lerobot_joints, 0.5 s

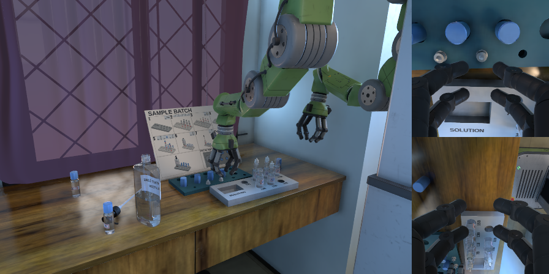R joints 18 -18 44 79 137 140 -72, 418 -260 921, -2 20 -98, -100 -5 1, 30, tips 18 -23 146, 18 23 146, -18 23 147, -18 -23 147. L joints -13 -2 42 41 150 97 -106, 495 100 812, 0 0 -100, 0 -100 0, 26, tips 18 21 147, 18 -21 147, -18 -21 147, -18 21 146. Torso joints 834. Base. Camera -347 646 1206, 85 -47 -25, -48 -88 1
{"right_j1.pos": 18.4, "right_j2.pos": -18.0, "right_j3.pos": 43.9, "right_j4.pos": 78.8, "right_j5.pos": 137.4, "right_j6.pos": 140.2, "right_j7.pos": -72.1, "right_grip.pos": 24, "right_thumb_x.pos": 18.4, "right_thumb_y.pos": -22.8, "right_thumb_z.pos": 146.2, "right_index_x.pos": 18.4, "right_index_y.pos": 22.9, "right_index_z.pos": 146.4, "right_middle_x.pos": -18.4, "right_middle_y.pos": 23.2, "right_middle_z.pos": 147.0, "right_ring_x.pos": -18.4, "right_ring_y.pos": -22.8, "right_ring_z.pos": 146.6, "left_j1.pos": -13.4, "left_j2.pos": -2.2, "left_j3.pos": 42.4, "left_j4.pos": 40.8, "left_j5.pos": 150.1, "left_j6.pos": 97.5, "left_j7.pos": -106.3, "left_grip.pos": 21, "left_thumb_x.pos": 18.4, "left_thumb_y.pos": 21.1, "left_thumb_z.pos": 146.6, "left_index_x.pos": 18.4, "left_index_y.pos": -21.1, "left_index_z.pos": 146.6, "left_middle_x.pos": -18.4, "left_middle_y.pos": -21.0, "left_middle_z.pos": 146.7, "left_ring_x.pos": -18.4, "left_ring_y.pos": 21.2, "left_ring_z.pos": 146.3, "t1.pos": 834.0, "forward.pos": 0.0, "left.pos": 0.0, "turn_left.pos": 0.0}

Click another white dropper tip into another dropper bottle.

{"right_j1.pos": 18.4, "right_j2.pos": -18.0, "right_j3.pos": 43.9, "right_j4.pos": 78.8, "right_j5.pos": 137.5, "right_j6.pos": 140.2, "right_j7.pos": -72.1, "right_grip.pos": 23, "right_thumb_x.pos": 18.4, "right_thumb_y.pos": -22.6, "right_thumb_z.pos": 146.2, "right_index_x.pos": 18.4, "right_index_y.pos": 22.5, "right_index_z.pos": 146.5, "right_middle_x.pos": -18.4, "right_middle_y.pos": 23.2, "right_middle_z.pos": 147.0, "right_ring_x.pos": -18.4, "right_ring_y.pos": -22.4, "right_ring_z.pos": 146.3, "left_j1.pos": -13.6, "left_j2.pos": 2.9, "left_j3.pos": 35.3, "left_j4.pos": 37.4, "left_j5.pos": 153.2, "left_j6.pos": 90.1, "left_j7.pos": -102.9, "left_grip.pos": 21, "left_thumb_x.pos": 18.4, "left_thumb_y.pos": 20.9, "left_thumb_z.pos": 146.6, "left_index_x.pos": 18.4, "left_index_y.pos": -21.4, "left_index_z.pos": 146.7, "left_middle_x.pos": -18.4, "left_middle_y.pos": -21.3, "left_middle_z.pos": 146.8, "left_ring_x.pos": -18.4, "left_ring_y.pos": 20.4, "left_ring_z.pos": 146.3, "t1.pos": 834.0, "forward.pos": 0.1, "left.pos": -0.1, "turn_left.pos": 0.0}
